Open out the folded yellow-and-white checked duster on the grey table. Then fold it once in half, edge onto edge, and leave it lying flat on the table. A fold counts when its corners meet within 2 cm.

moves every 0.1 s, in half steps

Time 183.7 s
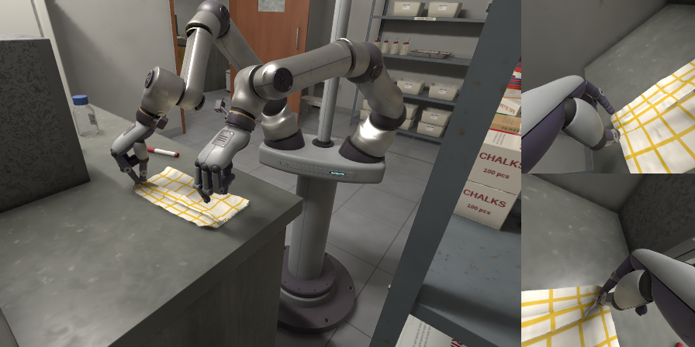C530 R423600415511599504405512473000t516544638i523556639m506533584r489528573 L479593384501600501557498582010t516472637i525426638m506464598r489469588

L499526507480486512500i500498500
L498528509477486515500
L498532509481490513500
L499530504489494507500
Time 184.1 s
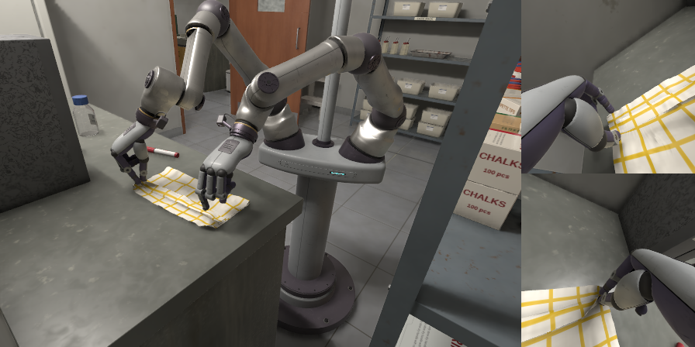C530 R423600415511599504405512473000t516544638i523556639m505533584r489528573 L478599385492599486548516586014t516474637i525424638m506464598r489469588

L499524502495496503500
L497518500
L498510493
L494504485498500499500
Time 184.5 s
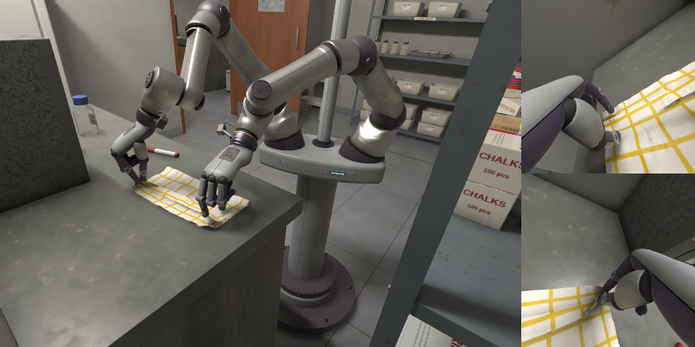C530 R423600415511599504405512473000t516544638i523556639m506533584r489528573 L478603384490598483547519586014t516474637i525424638m506464598r489469588

L493500481
L491500479
L491500479499498502500
L491500482
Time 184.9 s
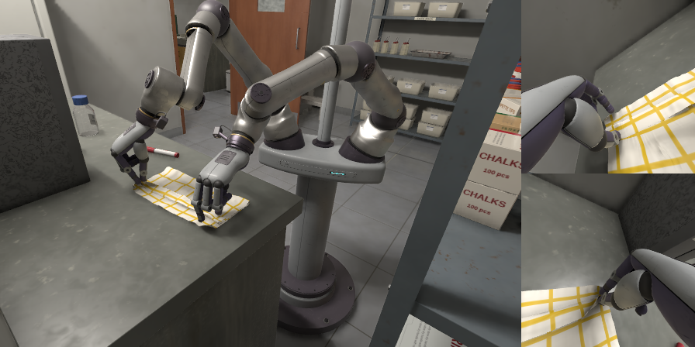C530 R423600415511599504405512473000t516544638i523556639m505533584r489528573 L476603380491598482546520586014t516474637i525424638m506464598r489469588

L495500491499500502500
L500500497
hold
hold
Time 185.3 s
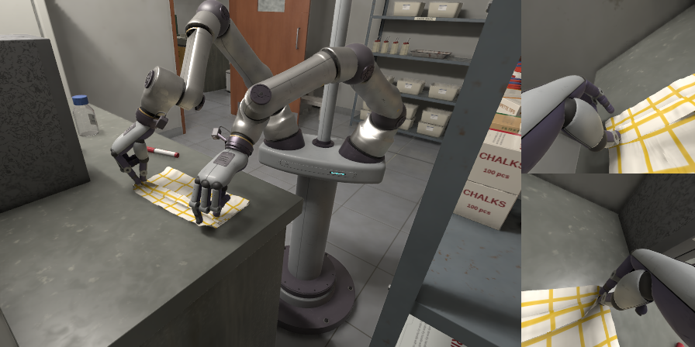C530 R423600415511599504405512473000t516544638i523556639m506533584r489528573 L476603379490598482546521586014t516474637i525424638m505464598r489469588

R498500499498500499500 L499490502t501498500i500502500
R498500499495500496500 L496480505500502500500t501495499i500504499
R496500499493500496500 L491472511500504500500t500498500i500502500
R496500499490498497500 L486468520500504500500t500496499i500503499
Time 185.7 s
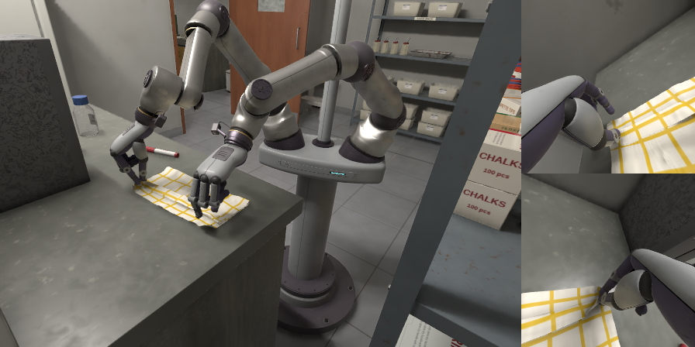C530 R422600415513599501405513472000t516544638i523556639m506533584r489528573 L475599380490598482547521586009t517471636i524427638m506464598r489469588

R495500496487498497500 L472474536500508500500t500493499i499507499m500502496r500501496
R495498496487498497500 L457488550497510500500t500501500i500499500m500500501r500500501
R495498496487498497500 L450498557497510500500m500500501r500500501
R494498498487498497500 L447500560499512502500m500499502
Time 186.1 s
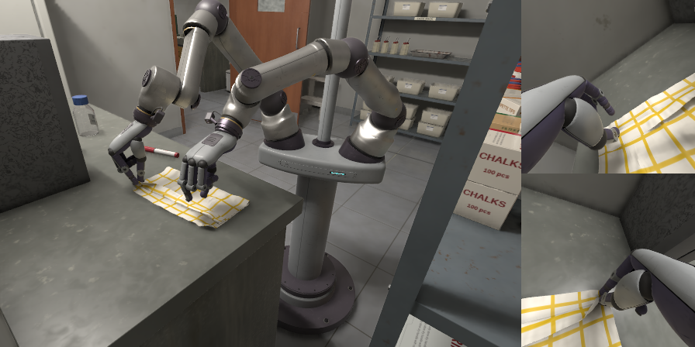C530 R421600414515598491406512469000t516544638i523556639m506533584r489528573 L466596390489598481553522582007t517470636i524428637m506464598r489469588

R495500496488498495500 L447500560500512500500
R495500496488498495500 L447502560500512500500
R497500497491498498500 L459500546499508502500
R498500499494500498500 L473500529499506502500
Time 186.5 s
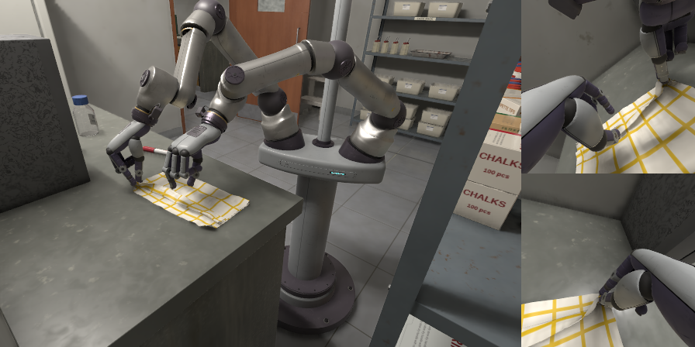C530 R421600412518597484406512467000t516544638i523556638m505533584r489528573 L456596402487597482559522577010t517471636i525426638m506464598r489469588

R497500500 L484498516
hold
hold
hold
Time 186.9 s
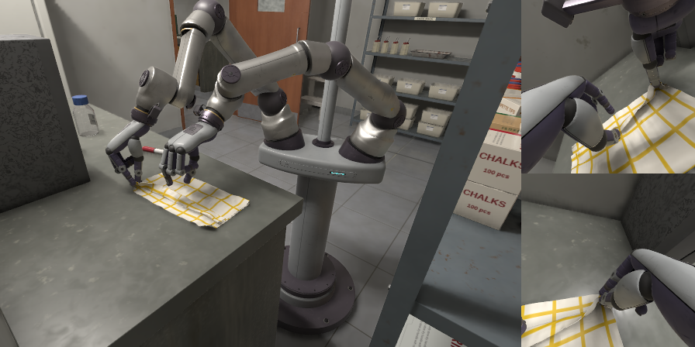C530 R420600412519597483406512467000t516544638i523556638m506533584r489528573 L454596404486597482560523576010t517472636i525426638m505464598r489469588

L490508502502502501500
L481518505500504500500
L476528503500504500500
L479528503500504500500
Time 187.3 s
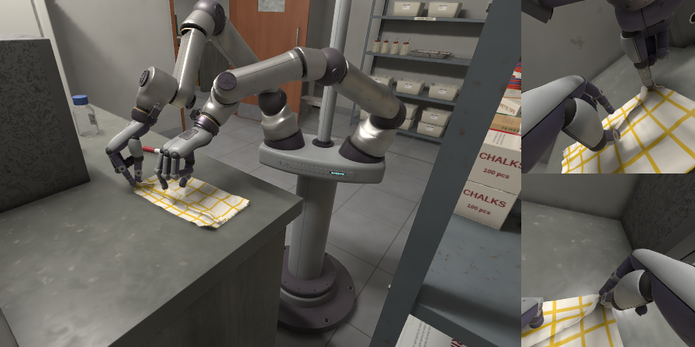C530 R420600412519597483406512467000t516544638i523556638m506533584r489528573 L450600404486597483562522575010t517472636i525426638m506464598r489469588

L484524494
L489514485
L492506475499500502500
L492502472
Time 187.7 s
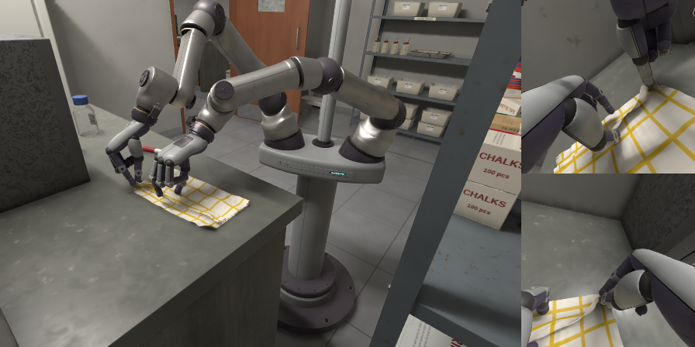C530 R420600412519597483406512467000t516544638i523556638m506533584r489528573 L447603401485597482563523574010t517472636i525426638m506464598r489469588

L495500472499500502500
L499498473499498502500
L511500475499496502500
L521500478499494502500
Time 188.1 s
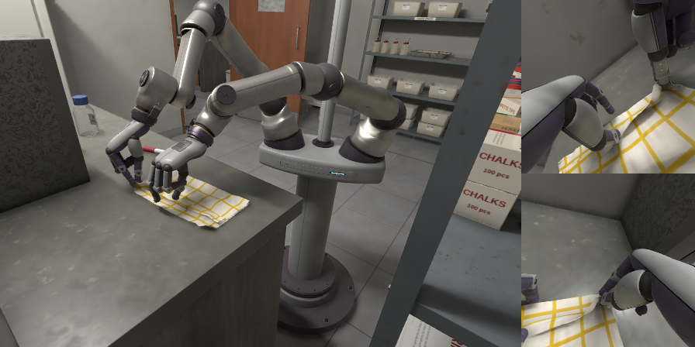C530 R420600412519597483406512467000t516544638i523556638m505533584r489528573 L448603395485597481561524575010t517472636i525426638m506464598r489469588

L524498481500494500500
L523500482500494500500
L521500484500494500500
L516500487
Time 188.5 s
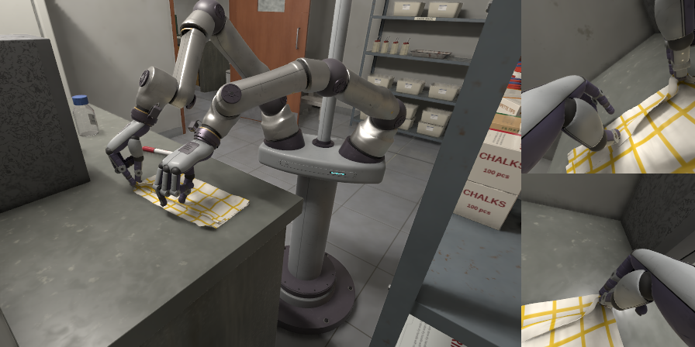C530 R420600412519597483406512467000t516544638i523556638m505533584r489528573 L453603391486597481558524578010t517472636i525426638m506464598r489469588

hold
L503500497
hold
hold
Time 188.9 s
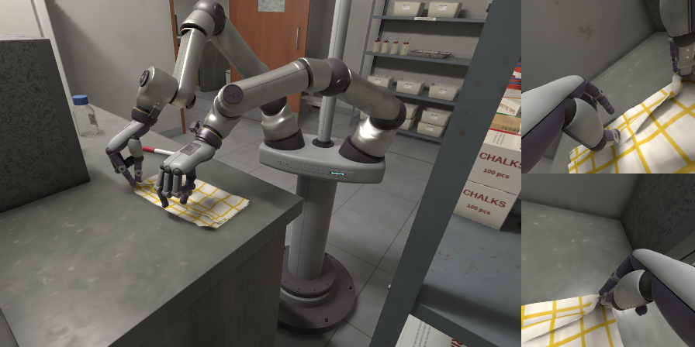C530 R420600412519597483406512467000t516544638i523556638m506533584r489528573 L454603391486597481558524578010t517472636i525426638m505464598r489469588

L497488503
L495476509
L490472521
L484480534500502500500
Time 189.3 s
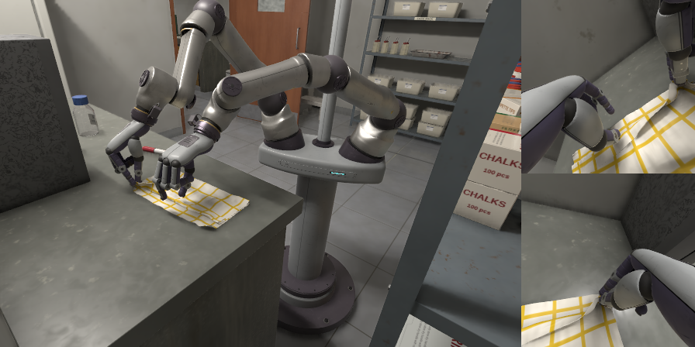C530 R420600412519597483406512467000t516544638i523556638m506533584r489528573 L452598394486597481558524578010t517472636i525426638m505464598r489469588

L476492548500504500500
L474508549500504500500
L481522531500504500500
L491528508
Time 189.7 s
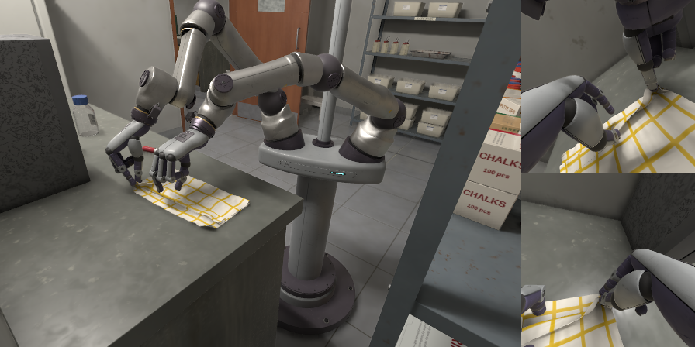C530 R420600412519597483406512467000t516544638i523556638m506533584r489528573 L448601402485597481560524576010t517472636i525426638m506464598r489469588

L496522483497500503500
L496510471493500505500
L498502462493500505500
L498500459492500506500
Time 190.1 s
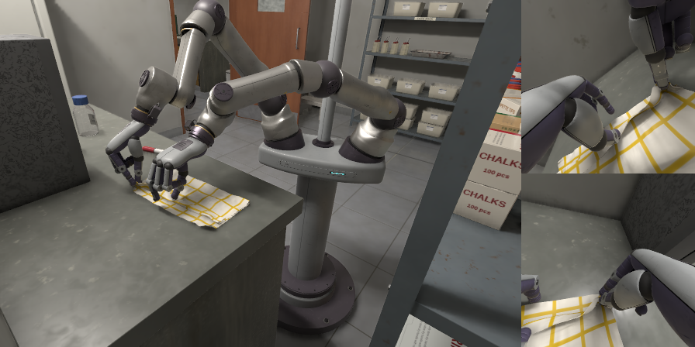C530 R420600412519597483406512467000t516544638i523556638m505533584r489528573 L447603395482596477559529575010t517472636i525426638m506464598r489469588

L496498458492500506500
L495498459492500506500
L495498459492500506500
L497496463492500506500
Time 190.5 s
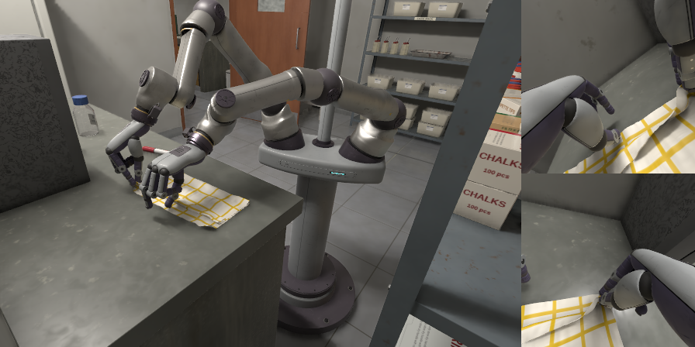C530 R420600412519597483406512467000t516544638i523556638m505533584r489528573 L446602386478593472558536573010t517472636i525426638m506464598r489469588

L497482469493500505500
L500466482
L515466504501498498500
L530472523507494495500
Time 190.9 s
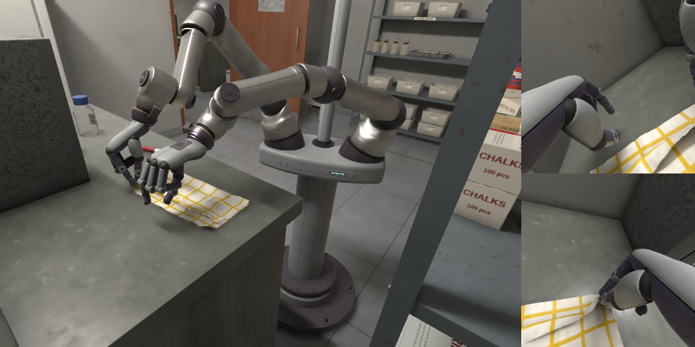C530 R420600412519597483406512467000t516544638i523556638m505533584r489528573 L448596384477593470557537574010t517472636i525426638m505464598r489469588

L545484540512492492500
L555496546515490489500
L552500544513492490500
L540502533512494492500
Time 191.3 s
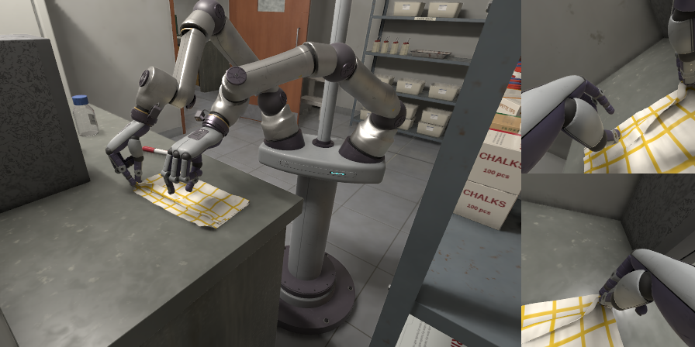C530 R420600412519597483406512467000t516544638i523556638m506533584r489528573 L459595393485596478554527580010t517472636i525426638m505464598r489469588

L521502518507496495500
L508502506
L502502501
hold
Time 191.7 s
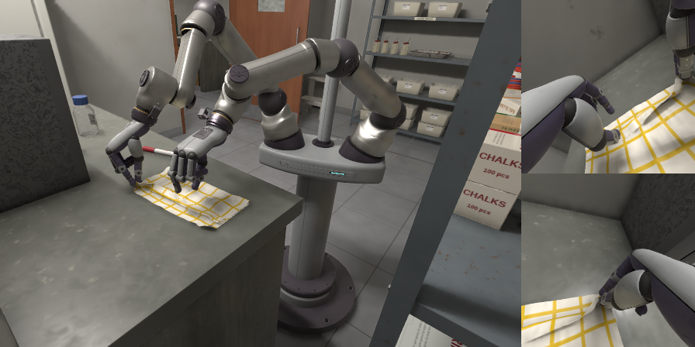C530 R420600412519597483406512467000t516544638i523556638m506533584r489528573 L461595395487597480553524581010t517472636i525426638m506464598r489469588

L501500498501500498500
L521502494507498495500
L543504486512498492500
L565506479516496490500
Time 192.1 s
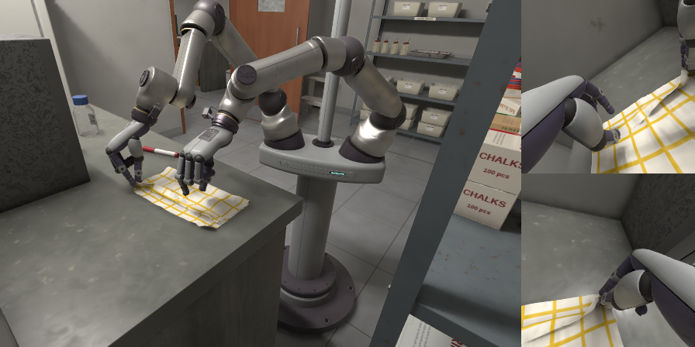C530 R420600412519597483406512467000t516544638i523556638m506533584r489528573 L467596393491599485553517583010t517472636i525426638m506464598r489469588

L576510478520496488500
L569508480520498488500
L555506484516498490500
L531504492508498494500
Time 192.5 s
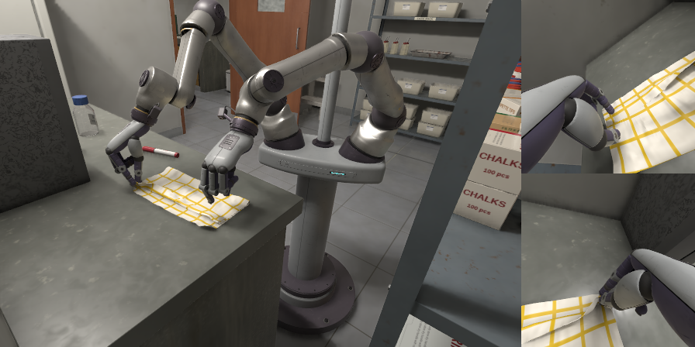C530 R420600412519597483406512467000t516544638i523556638m506533584r489528573 L481597390499600498552503585010t517472636i525426638m505464598r489469588

hold
hold
hold
L500512500
L502526501
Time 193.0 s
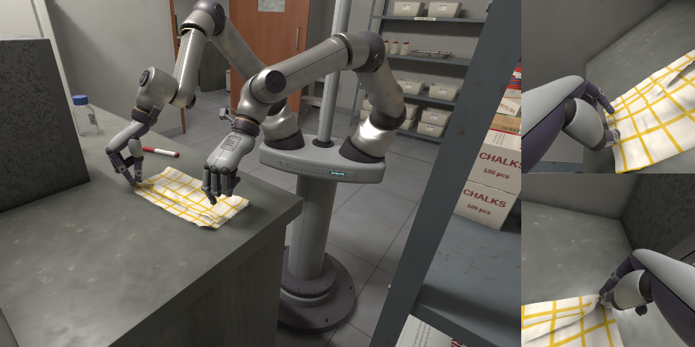C530 R420600412519597483406512467000t516544638i523556638m505533584r489528573 L481598390499600498552502586010t517472636i525426638m506464598r489469588

L502530501
L500528500
L500522500
L500514500
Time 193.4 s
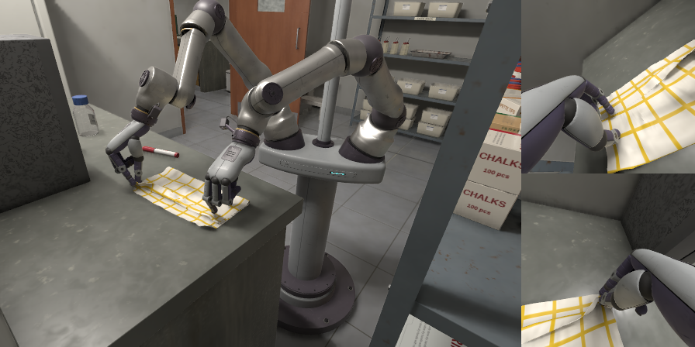C530 R420600412519597483406512467000t516544638i523556638m506533584r489528573 L482604390499600498552502586010t517472636i525426638m505464598r489469588

hold
L500502500
hold
hold
L500504500504500498500t500496500i500503500m500500499r500500499
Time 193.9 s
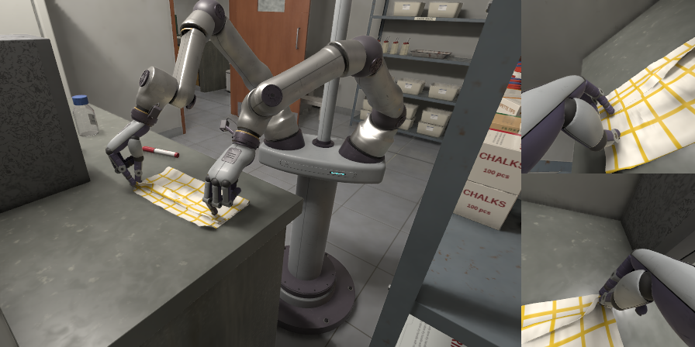C530 R420600412519597483406512467000t516544638i523556638m505533584r489528573 L482605390499600498552502586010t517472636i525426638m505464598r489469588

L498506499t501491498i500508498m500502495r500501495
L498506499504500498500t501487497i499512497
Lt500491498i499508498m500502495r500501495
L502502501500500500500t500498500i500501500m500502495r500501495
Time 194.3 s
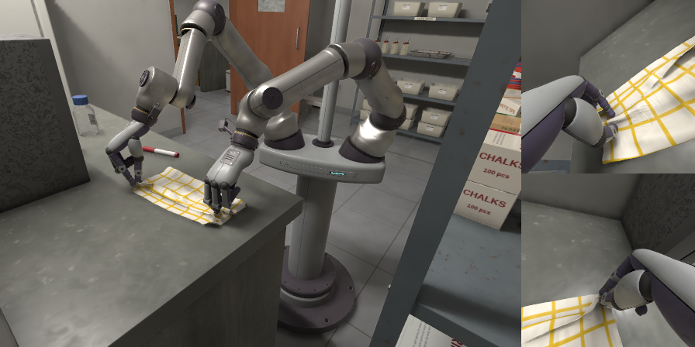C530 R420600412519597483406512467000t516544638i523556638m506533584r489528573 L481606390500600501552499586000t517461634i524436635m506466594r489470583

Lt499503501i500497501m500502495r500501495
Li500496502m500502495r500501495
Lt499503501i500496502m500501496r500501496
Lm500500498r500500499
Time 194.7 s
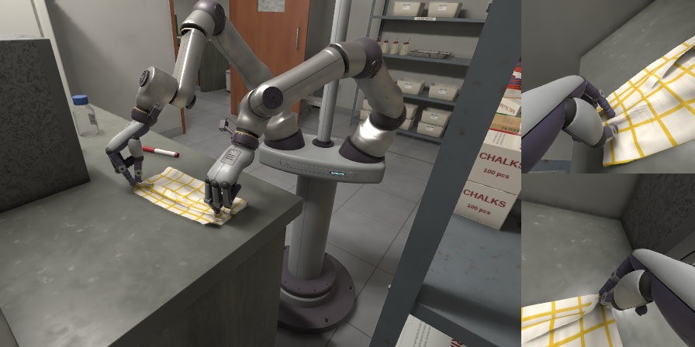C530 R420600412519597483406512467000t516544638i523556638m506533584r489528573 L482606390500600500552500586000t517464635i524434636m505467588r489471577

Lm500499501r500500502
Lt500501501m500499503r500499504
Li500497501m500499504r500499504
L501502498t500504501i500495501m500499505r500499505
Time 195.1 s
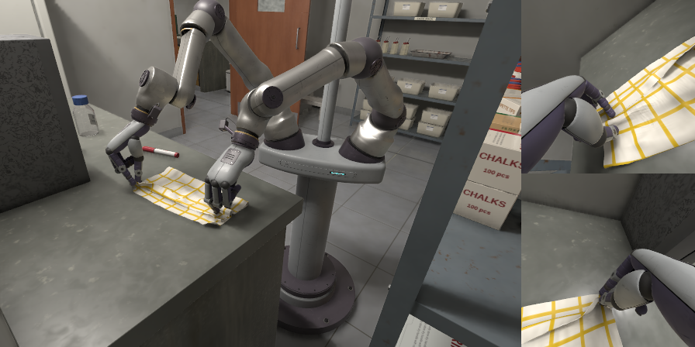C530 R420600412519597483406512467000t516544638i523556638m506533584r489528573 L482605390500600500552500586000t517465636i524433637m506466591r489471581

Lt500508500i501492501m500499505r500499506
Lt500509500i501491501m500497507r500499507
L498502499t500505500i500495501
L497502497t500508501i501491501
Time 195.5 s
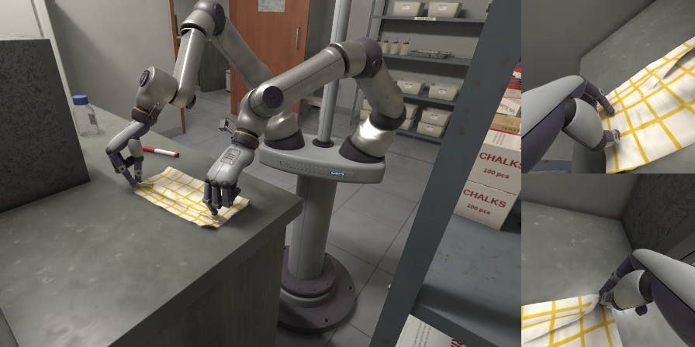C530 R420600412519597483406512467000t516544638i523556638m505533584r489528573 L481605390500600500552500586011t516473636i524426638m505464598r489470588

L497502495t500504500
L497502495t500507500i501488500
L497504495t500502500i501494500
L497502495t500505500i501491500
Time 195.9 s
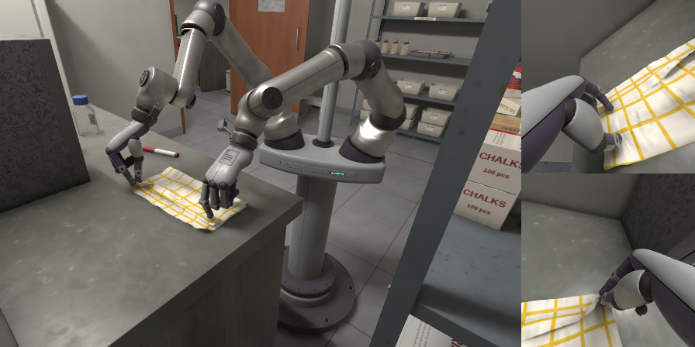C530 R420600412519597483406512467000t516544638i523556638m505533584r489528573 L481605389500600500552500586021t516479637i525418638m506463598r489470588

L498502493t500504500i501493500
Lt500508500i501490500
L498502496t500506500
L497502495
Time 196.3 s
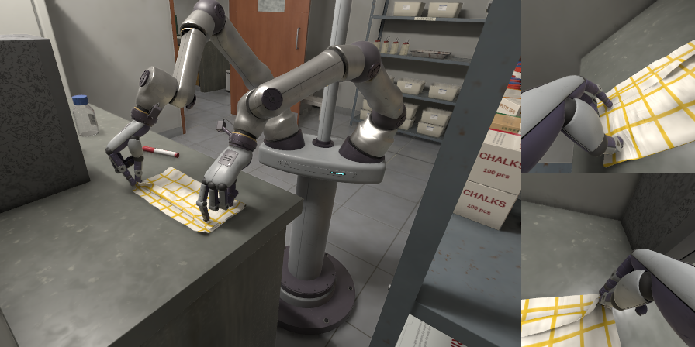C530 R420600412519597483406512467000t516544638i523556638m505533584r489528573 L480605388500600501552500586033t516485637i526408638m505463598r489470588

L497502495i500496500
Lt501493500i500505500m500501499r500500499
Lt501487499i499511499m500502495r500501495
Lt501484498i499515499
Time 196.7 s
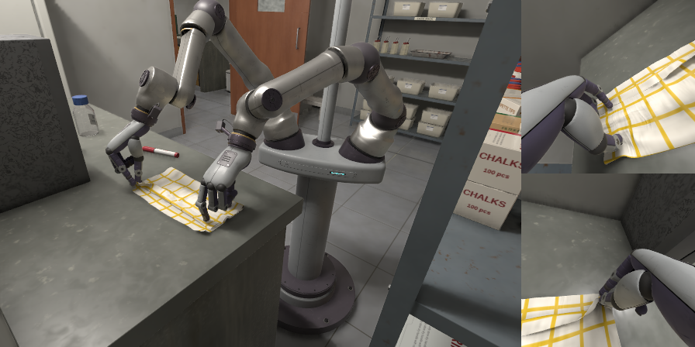C530 R420600412519597483406512467000t516544638i523556638m506533584r489528573 L480605387500600501552500586021t517477636i526414638m505465596r489470585

Li499512499m500502495r500501495
Lt500495500i500505500m500502495r500501495
Lm500502495r500501495
Lm500502495r500501495
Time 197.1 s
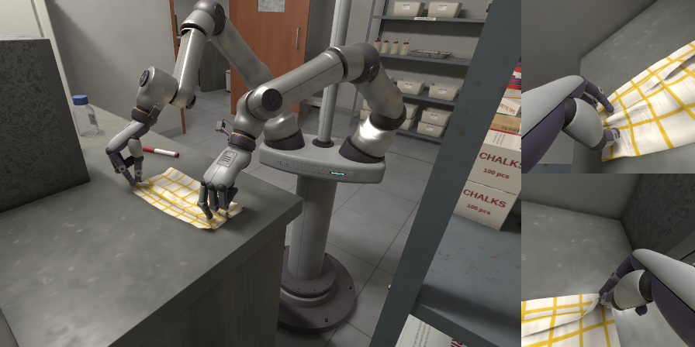C530 R420600412519597483406512467000t516544638i523556638m505533584r489528573 L480605387500600500552500586009t517470636i525422637m506467590r489471579

Lt500501501m500501495r500501495
L500502500497500500500m500500498r500500499
L500502500496500502500m500499501r500499502
Lt499503501i500498501m500499504r500499504
